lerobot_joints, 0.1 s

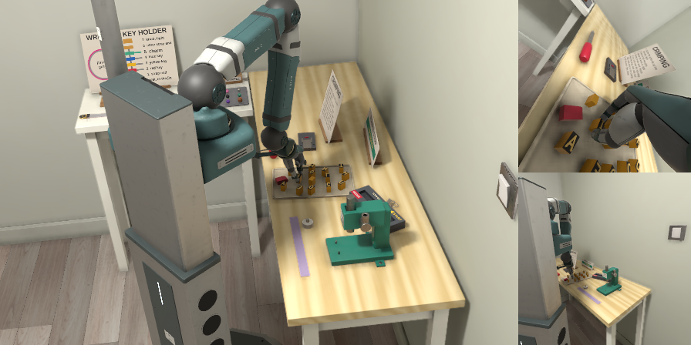R joints -11 73 124 -56 -20, 437 79 28, 9 -19 -98, 89 45 0, 9, tips 15 29 124, 15 62 125, 6 44 72. Torso joints 817. Base. Camera -763 -1200 1275, 52 64 -57, 74 -67 -7
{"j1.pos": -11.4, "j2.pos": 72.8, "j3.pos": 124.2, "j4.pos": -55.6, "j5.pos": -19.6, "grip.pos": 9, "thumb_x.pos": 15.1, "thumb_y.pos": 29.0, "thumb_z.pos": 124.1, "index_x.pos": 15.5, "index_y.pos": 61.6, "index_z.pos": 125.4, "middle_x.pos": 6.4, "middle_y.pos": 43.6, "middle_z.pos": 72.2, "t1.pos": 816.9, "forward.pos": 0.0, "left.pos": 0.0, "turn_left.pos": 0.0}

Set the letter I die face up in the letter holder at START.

{"j1.pos": -11.4, "j2.pos": 70.5, "j3.pos": 126.0, "j4.pos": -55.2, "j5.pos": -19.6, "grip.pos": 0, "thumb_x.pos": 16.1, "thumb_y.pos": 35.0, "thumb_z.pos": 123.2, "index_x.pos": 16.2, "index_y.pos": 56.4, "index_z.pos": 125.0, "middle_x.pos": 6.4, "middle_y.pos": 43.5, "middle_z.pos": 69.3, "t1.pos": 817.0, "forward.pos": 0.2, "left.pos": 0.0, "turn_left.pos": 0.0}
